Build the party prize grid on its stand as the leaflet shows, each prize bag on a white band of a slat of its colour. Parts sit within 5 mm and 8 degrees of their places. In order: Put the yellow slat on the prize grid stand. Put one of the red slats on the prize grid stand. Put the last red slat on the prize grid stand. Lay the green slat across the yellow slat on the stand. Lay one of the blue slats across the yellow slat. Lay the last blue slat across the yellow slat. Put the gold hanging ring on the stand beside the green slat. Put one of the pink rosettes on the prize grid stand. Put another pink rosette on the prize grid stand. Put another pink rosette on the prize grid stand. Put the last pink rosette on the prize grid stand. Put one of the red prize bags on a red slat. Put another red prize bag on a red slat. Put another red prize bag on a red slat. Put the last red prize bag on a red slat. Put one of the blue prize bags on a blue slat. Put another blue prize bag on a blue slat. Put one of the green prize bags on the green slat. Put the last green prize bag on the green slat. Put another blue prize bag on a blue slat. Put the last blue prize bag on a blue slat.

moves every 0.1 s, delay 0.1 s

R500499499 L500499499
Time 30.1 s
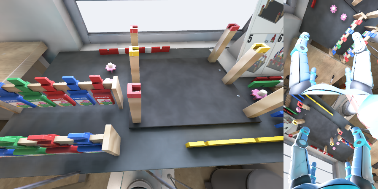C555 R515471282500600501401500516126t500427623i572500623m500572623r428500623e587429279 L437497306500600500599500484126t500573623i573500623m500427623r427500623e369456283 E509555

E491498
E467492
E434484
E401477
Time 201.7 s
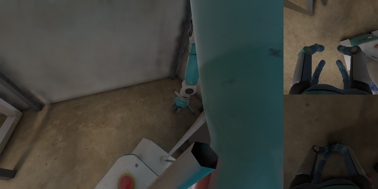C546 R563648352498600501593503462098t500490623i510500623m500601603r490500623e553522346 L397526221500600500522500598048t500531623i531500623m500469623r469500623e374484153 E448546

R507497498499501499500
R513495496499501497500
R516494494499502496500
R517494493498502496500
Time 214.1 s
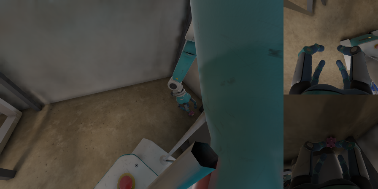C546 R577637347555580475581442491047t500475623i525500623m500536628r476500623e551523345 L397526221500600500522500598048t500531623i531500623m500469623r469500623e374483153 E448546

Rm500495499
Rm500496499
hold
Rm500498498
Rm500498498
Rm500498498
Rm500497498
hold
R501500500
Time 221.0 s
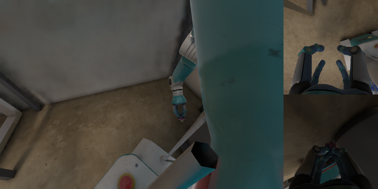C546 R558634329512567426526426438005t500492622i500500620m500510620r490500620e547534334 L397526221500600500522500598048t500531623i531500623m500469623r469500623e374483153 E448546

R458486498493539498500
R458486503492537499500e498502496
R471489505494526500500e490508489
R482492504497516501500t500512493i488500492m500491494r510500494e491507490
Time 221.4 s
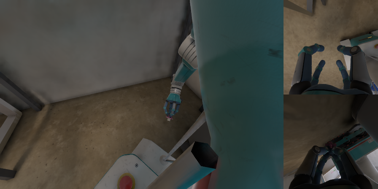C546 R541629328473559424491420441005t500492622i500500620m500510620r490500620e546536332 L397526221500600500522500598048t500531623i531500623m500469623r469500623e374483153 E448546

R485494507498513501500e503499501
R486494507497513501500e514491511
R483492510496517502500t500513492i488500491m500490494r511500494e519488514
R480489512497519502500t500514492i487500490m500489493r512500493e518487513
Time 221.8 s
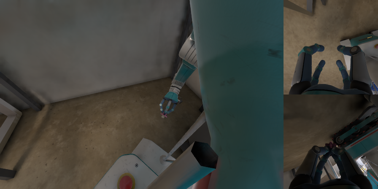C546 R534627331457555429481417447004t500492622i500500620m500510619r491500619e547536331 L397526221500600500522500598048t500531623i531500623m500469623r469500623e374483153 E448546

R482489511497517501500t500515491i486500489m500488492r513500492e515488510
R485489511497515501500t500516490i484500488m500486491r515500491e513490508
R488491510498513502500t500514492i487500491m500489494r512500494e511492506
R491492509499511502500t500511493i490500493m500492496r508500495e508494505
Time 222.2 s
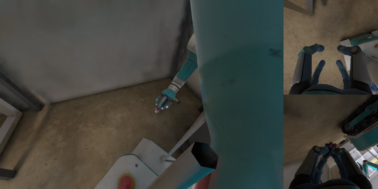C546 R526623337439551439470415457004t500492622i500500619m500509619r491500619e553531336 L397526221500600500522500598048t500531623i531500623m500469623r469500623e374484153 E448546

R494494506499507501500e505496503
R497496503499503500500t500512493i489500493r509500495e503499501
R499498501e501500500
Re500501500
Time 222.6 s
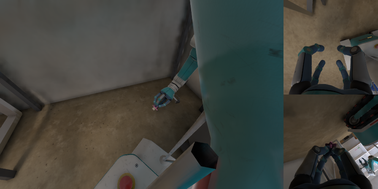C546 R523621339434550444468414461004t500492623i500500620m500510619r491500619e556529338 L397526221500600500522500598048t500531623i531500623m500469623r469500623e374484153 E448546

hold
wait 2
R499499499500501500500
R498499499
R497498499500502500500
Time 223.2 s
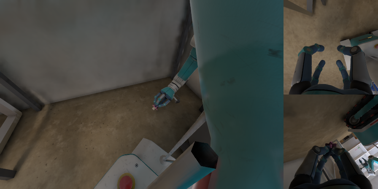C546 R523621339433550445468414462005t500492623i500500620m500510620r490500620e556528338 L397526221500600500522500598048t500531623i531500623m500469623r469500623e374483153 E448546

R494497499499504499500
R493497498498505498500
R491497497498506498500
R489497497498508497500e504492507
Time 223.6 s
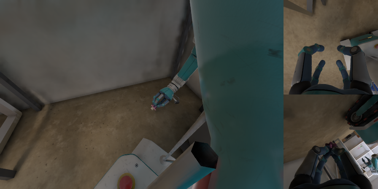C546 R521621339431550447464414465005t500492623i500500620m500510620r490500620e559526339 L397526221500600500522500598048t500531623i531500623m500469623r469500623e374483153 E448546

R486496497496510496500e503490508
R482496496495513496500e505490508
R479495495493517495500e506490508
R476494496490521494500e505490507
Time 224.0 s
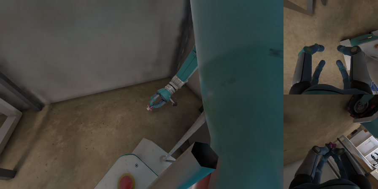C546 R514620337426551455455414475005t500492623i500500620m500510620r490500620e561523342 L397526221500600500522500598048t500531623i531500623m500469623r469500623e374484153 E448546

R474493498487525493500e504492505
R476494499486527494500e503494503
R479494500485527496500e502498501
R482496502484527497500e502501499
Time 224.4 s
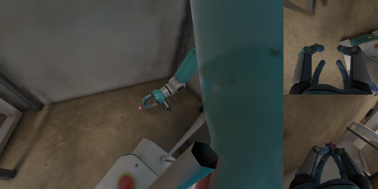C546 R503618337419552474444417509005t500492623i500500620m500510620r490500620e563519345 L397526221500600500522500598048t500531623i531500623m500469623r469500623e374484153 E448546

R485497503483528498500e503504496
R488498503483529500500e502506493
R491500504483529503500e500509491
R493502505482531505500e498512489
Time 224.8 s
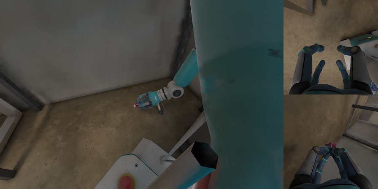C546 R496617338414551497455426550005t500492623i500500620m500510620r490500620e564520343 L397526221500600500522500598048t500531623i531500623m500469623r469500623e374483153 E448546

R496505504482533507500e497516486
R500507503481535510500e494520482
R506512502482538513500e489525476
R510515500485538515500e485528470
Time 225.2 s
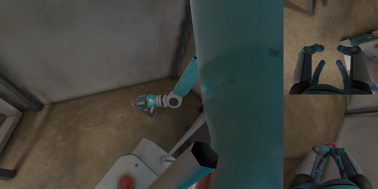C546 R494619341414544526495443582005t500492623i500500620m500510620r490500620e562526338 L397526221500600500522500598048t500531623i531500623m500469623r469500623e374484153 E448546

R512516496488533515500t500514492i487500491m500489494r511500494e483528468
R513515494492527513500t500515491i485500489m500487492r513500492e483524469
R513513494495521510500t500517490i483500487m500485491r516500490e485519471
R511510494497516508500e487515474
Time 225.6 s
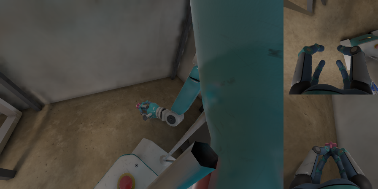C546 R499626340427535558547464581004t500492623i500500620m500509619r491500620e555538325 L397526221500600500522500598048t500531623i531500623m500469623r469500623e374483153 E448546

R509507494498512506500e489511478
R507506494499509504500t500517489e491509482
R505504496499507503500e493506486
R503503497499505502500t500504500i503500504m500502504r498500504e494504490
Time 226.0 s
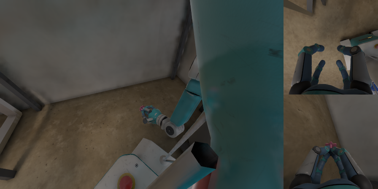C546 R503630338436530570565472571003t500492623i500500620m500509619r491500619e550543315 L397526221500600500522500598048t500531623i531500623m500469623r469500623e374484153 E448546

R502500498500503501500
R501499499t500505500m500500503r500500503
Rt500506498m500496501r504500501
R500499500m500495500r505500500
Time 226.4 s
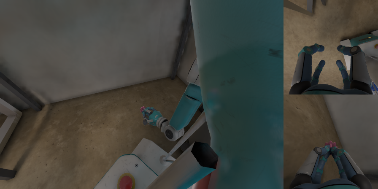C546 R504631337439530573569474568007t500491625i501500623m500511623r489500623e549544312 L397526221500600500522500598048t500531623i531500623m500469623r469500623e374484153 E448546

Ri501500500m500493499r507500499
Rt500507497i499500499m500494498r506500498
R499497500t500514492i490500493m500485491r515500491 L500497500
R499494501500500501500t500520488i482500487m500477485r523500485e504496496 L500494500e501496500
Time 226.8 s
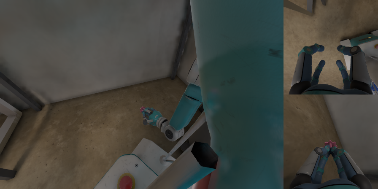C546 R504631337439530573569474568005t500491626i502500623m500510625r490500625e549544312 L397526221500600500522500598048t500531623i531500623m500469623r469500623e374484153 E448546

R499489502t500523485i478500482m500473480r527500480e507492492 L500489500e502492499
R499485501t500520487i482500486m500477484r523500484e507487490 L501485499e503488499
R498481500t500518490i485500490m500481488r519500488e506484490 L501482499500500501500e504485498
R499478500e506481489 L500478500e505481498
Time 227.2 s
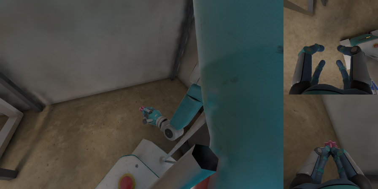C546 R503630338439529574569474568003t500492625i500500621m500508624r492500624e552544310 L397525221500600500522500598048t500531623i531500623m500469623r469500623e375483153 E448546

R500475501501499501500e508478490 L500475500501500500500e505478498
R500472501e513477494 L500473500e504477498
R500473500e512478496 L501474499e503478499
R500476500e507479494 L501477499e504479499
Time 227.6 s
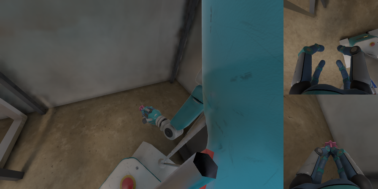C546 R503629338438528573569474568003t500492625i500500622m500509624r492500624e556544307 L397524221499600501522499598048t500531623i531500623m500469623r469500623e377483152 E448546

R500478500e502480492 L500479499e504480499
R500478500e501480492 L500478500e504480499
R500478500e502480493 L501478500e504479500
R500477500e504480494 L501477500e504479500
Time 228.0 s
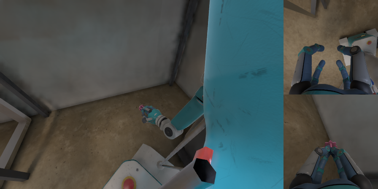C546 R503628338438528573569474568003t500492625i500500622m500509624r492500624e558544304 L397523221499600501522499598048t500531623i531500623m500469623r469500623e378483152 E448546

R501478500e502480493 L500478499e504480499
R500478499e501480493 L500478499e504479499
R500479499e500480493 L500479500e504479499
R501479500e499481493 L501480500e504480499
